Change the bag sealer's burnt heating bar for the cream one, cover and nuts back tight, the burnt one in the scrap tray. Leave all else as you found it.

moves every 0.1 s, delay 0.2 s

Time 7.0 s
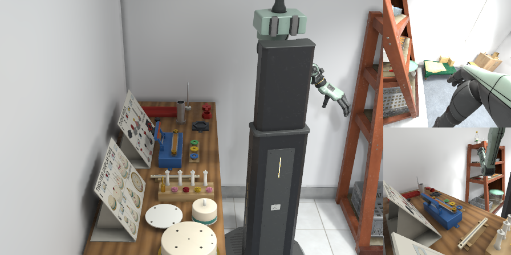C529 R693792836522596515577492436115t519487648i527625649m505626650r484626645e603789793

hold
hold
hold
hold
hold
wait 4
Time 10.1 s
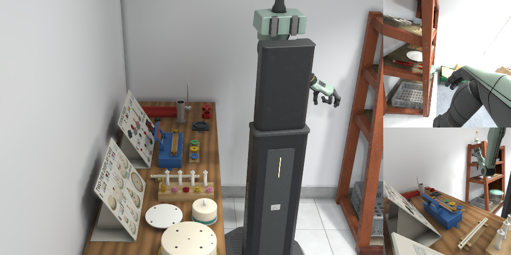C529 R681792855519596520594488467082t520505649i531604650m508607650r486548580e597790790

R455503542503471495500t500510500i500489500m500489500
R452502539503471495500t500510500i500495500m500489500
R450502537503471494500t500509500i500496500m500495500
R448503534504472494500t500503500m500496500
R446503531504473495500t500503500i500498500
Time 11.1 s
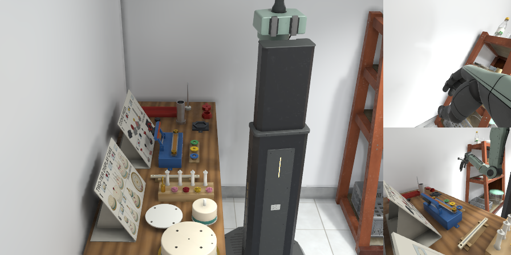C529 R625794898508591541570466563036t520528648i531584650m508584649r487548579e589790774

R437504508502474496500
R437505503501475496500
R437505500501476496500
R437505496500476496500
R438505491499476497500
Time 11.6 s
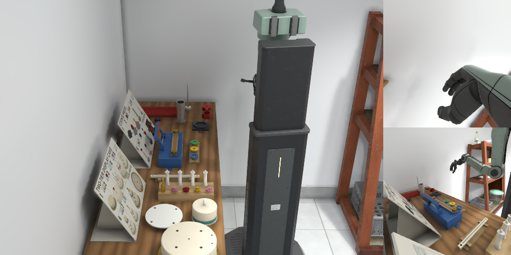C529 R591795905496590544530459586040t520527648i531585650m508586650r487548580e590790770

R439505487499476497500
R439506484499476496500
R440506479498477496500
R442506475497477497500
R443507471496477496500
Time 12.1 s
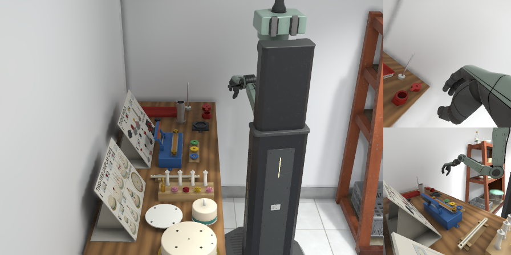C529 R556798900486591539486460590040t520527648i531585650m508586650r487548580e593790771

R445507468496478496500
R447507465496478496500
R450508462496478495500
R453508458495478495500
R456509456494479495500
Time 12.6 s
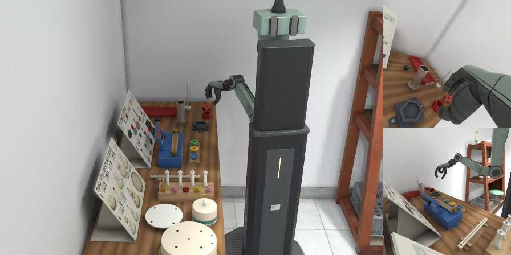C529 R524802883482595526446468578040t520527648i531585650m508586650r487548580e594790775

R459509454495480495500
R463510451495480494500
R467510449495480494500
R470510448495480494500
R474511447495481494500
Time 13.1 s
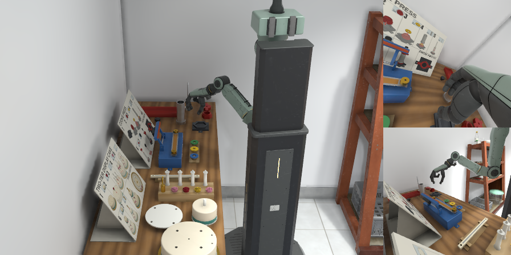C529 R499807857487598512417482553040t520527648i531585650m508586650r487548580e591790780

R478511446496482495500
R483511445496482496500
R485512445496483496500
R488511451498486497500
R490510458499489498500
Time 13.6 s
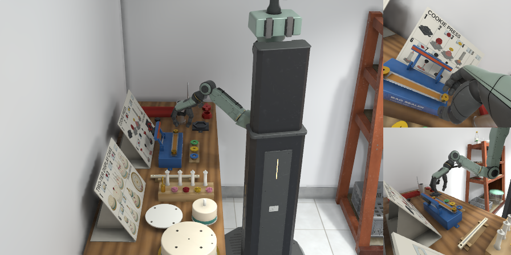C529 R483813826496600503402496521040t520527648i531585650m508586650r487548580e588790783

R494508470498492499500
R498505482498495500500
R501502493499498500500
hold
hold
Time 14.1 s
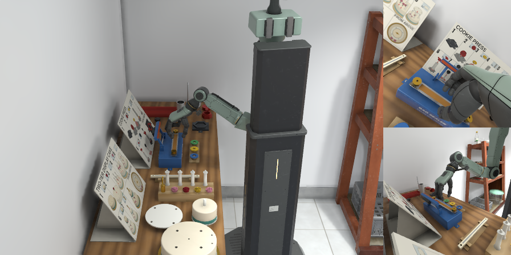C529 R478817807500600500400500502040t520527648i531585650m508586650r487548580e588790782

R501501500
hold
hold
R503501501
hold
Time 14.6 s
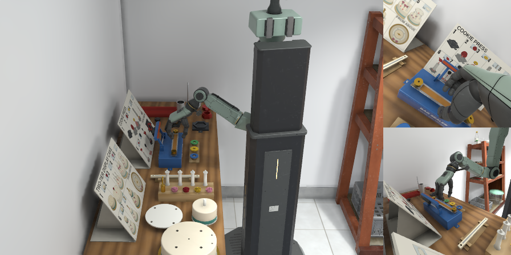C529 R478817806500600500400500502040t520527648i531585650m508586650r487548580e588790782

R502501500
hold
hold
hold
hold
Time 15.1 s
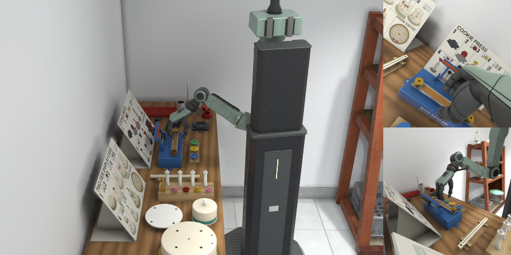C529 R478818806500600500400500502040t520527648i531585650m508586650r487548580e588790782

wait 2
R500501497500505500500
R500502494500512500500
R499502489500519500500
R497503485500524501500
R496504480501526501500
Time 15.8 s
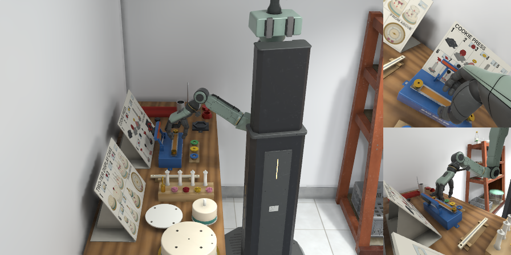C529 R478818805500600500401500511040t520527648i531585650m508586650r487548580e589790782

R495505476500525500500
R493506471500522500500
R492509468500521500500
R493510471500521500500
R495510479500522500500
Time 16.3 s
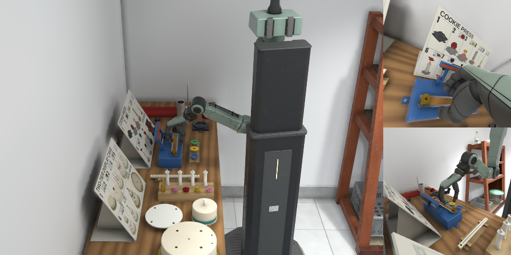C529 R475820793500600500416500554040t520527648i531585650m508586650r487548580e588790781

R497510489499520500500
R500510496499517500500
R502510499500515500500
R501508500500513500500
R501507500500511500500
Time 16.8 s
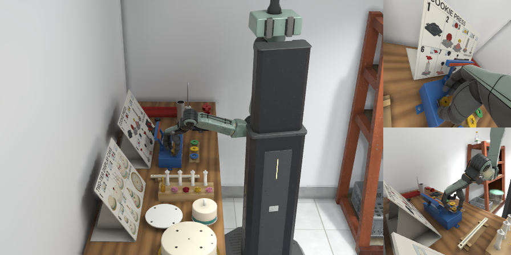C529 R472825783500600500442500582040t520527648i531585650m508586650r487548580e579790779

R501507500500509500500
R502507500499506499500
R503506500499502499500
Rm500500502
hold
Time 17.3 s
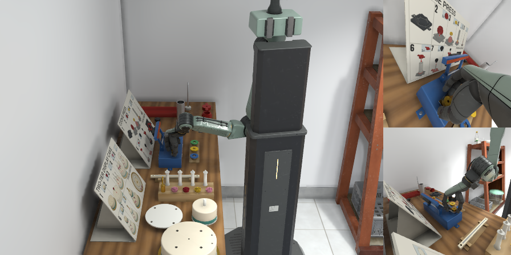C529 R471827783499600501460499592040t520527648i531585650m508586649r487548580e574789777

Rt500501500i500498500
R504505500t500505500i500494500m500497501
R505504500t500508500i500491500m500494501
R505503499t500511500i500494500m500491501
R505502499t500502501i500494500m500490501
R504501500t500503499i500497499m499500500r500500499
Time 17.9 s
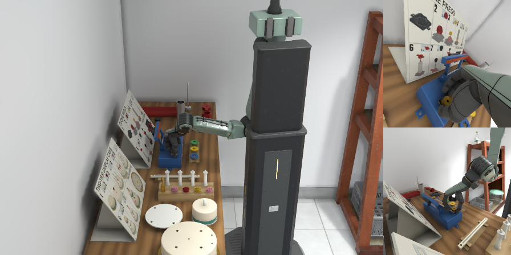C529 R472827783499600501460498592031t520531648i531580650m509583649r487548580e574789777

R504500500499498500500t501520493i498490496m499495496r500500497
R503500500499492500500t504538484i497483493m499487492r500500496
R502500501500484500500t506548475i497478490m499480490
R502499502500476500500i497477490r500500496
R501499502500469500500t505548474i496474489m499478490
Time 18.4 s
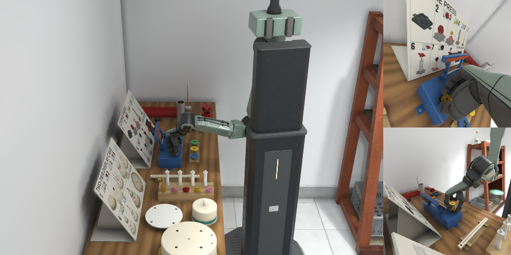C529 R473827783500600500455500589017t521538647i530572648m508576648r487549577e576789778

R501499502500467501500r500500497
R500499502500467501500t504545477i494478491m500480491r500501497
R499499502500471501500t504541480i492483493m500484493r500501497
R500499502500477501500t504535485i493486495m500487495r500501497
R500499502500487501500t503529489i495487495m500490496r500501497
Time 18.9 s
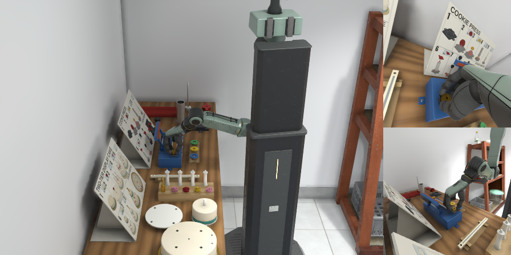C529 R474827783501600500415500553013t520539647i535569648m507573647r487549573e588790781

R499499502500495501500t502523492i496489496m500493497r500501497
R499500502t501519494i496491497m500495498r500501498
Rt501518494r500501499
Rt501515495i498492497m501497499
R500500502500502500500t500507499i500496499m500499500
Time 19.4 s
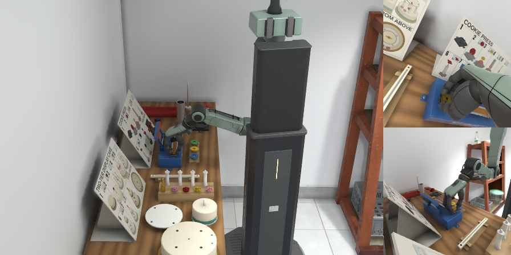C529 R474827783500600500405500533016t520538648i531571649m507574648r487551568e591790781

R500499502500503500500t500501500i501500500m500501500r500499500
R502499495500502500500t500500499
R504500487t500500499i500501500m500501500
R505500479
R505501475500500500500t500498500i500502499m500497498
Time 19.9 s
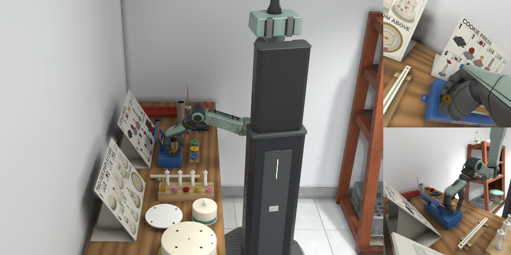C529 R474827782500600500407500536019t520537648i532572650m507578649r487550568e591790781

R492502490i500502500m500493497
R476501513m500491496
R482500520t500499500i500502500m500497499r500500502
R503501516t500499501i499503500m501501501r500499506
R514501515m501502502r500499506
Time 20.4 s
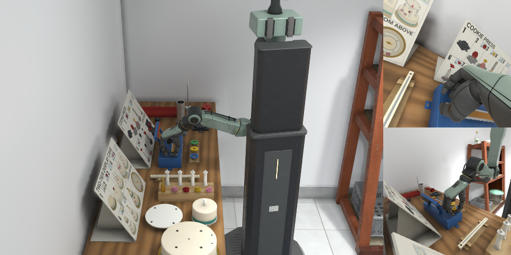C529 R468826779500600500407500536021t520535647i532574649m507576647r487550568e585790781

R514500520t495499501m501501502r500499506
R508501523t491501500
R500502524t488505499
R512501514t492509498
R533501500t498506499
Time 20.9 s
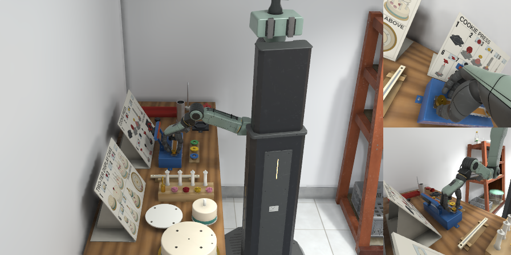C529 R472827788500600500407500536030t520528650i531577649m508577649r487549576e589790781

R526500490t502501500r500500502
R501500485t503499500m500501500r500500503
R486501478t503499500i500499500
R483501468
R491502463i501493499
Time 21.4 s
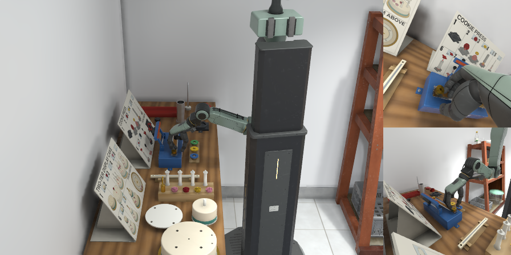C529 R478826787500600501407499537026t518534648i530582650m508578649r487549578e596790781

R499501467i500493499
R490502487i500498500m501492498
R474501512i500501500m500491498
R483499521
R506499518m500500501
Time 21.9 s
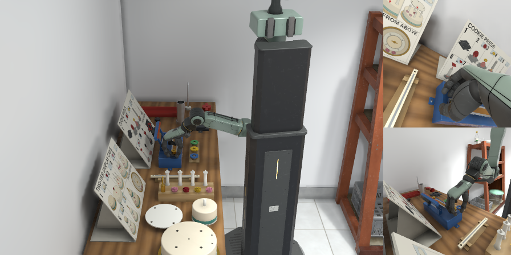C529 R470827776500600501407500536024t519534648i531577650m508578650r487549579e588790781

R517499516m500501500r500499501
R515500519
R506501522t491502500m500501500
R498501523t491506499
R511501513t494508499
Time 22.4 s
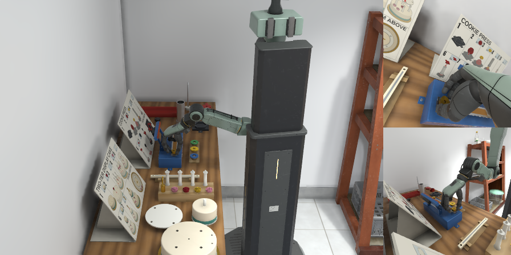C529 R472827785500600500407500536030t524528649i531578650m508577649r487548580e588790781

R533500500t498506499
R527500490t502501500
R501500485t503499500
R485502478
R483502468i501497500
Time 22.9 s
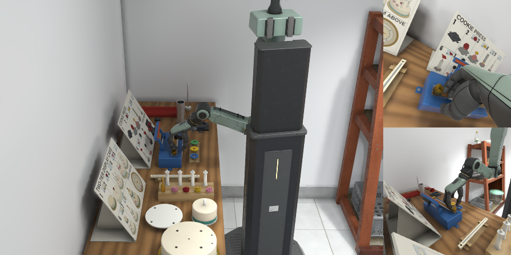C529 R480826788500600501407499536025t518535648i530580650m508578650r487548580e597790781

R491502464i500492499
R499501467i500493499
R490502486i500498500m500493498
R474501512i500501500m500491497
R482499522m500497499
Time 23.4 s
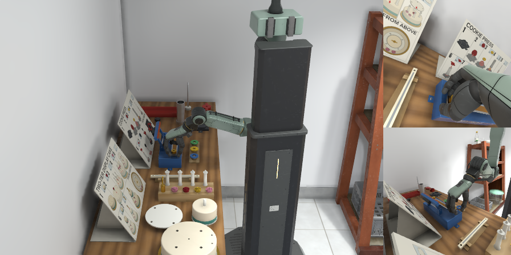C529 R474827775500600501407500536026t519534648i531576650m508583651r487548580e590790781

R506499518
R517499516m500501500
R515500519
R506501522t490502500
R498501523t490506499m500501501
